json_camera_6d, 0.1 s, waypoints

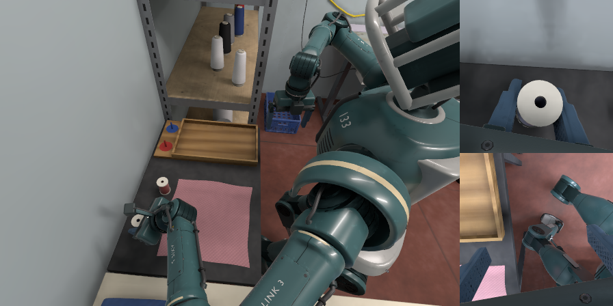R 188 -96 758, -4 64 77, 99 -6 9, 110. L -263 202 645, -72 29 63, 25 -73 63, 34. Base. Camera 686, 4 -64 -77
{"right": {"position": [0.188, -0.096, 0.758], "rotation": [-0.103, -0.764, 0.637, 0.994, -0.055, 0.094], "gripper": 0.110}, "left": {"position": [-0.263, 0.202, 0.645], "rotation": [-0.647, -0.612, -0.454, 0.252, -0.734, 0.630], "gripper": 0.034}, "base": [0.000, 0.000, 0.000]}

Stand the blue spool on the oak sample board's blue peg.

{"right": {"position": [0.188, -0.097, 0.757], "rotation": [-0.103, -0.754, 0.649, 0.994, -0.057, 0.092], "gripper": 0.110}, "left": {"position": [-0.261, 0.182, 0.632], "rotation": [-0.647, -0.612, -0.455, 0.251, -0.734, 0.631], "gripper": 0.000}, "base": [0.000, 0.000, 0.000]}
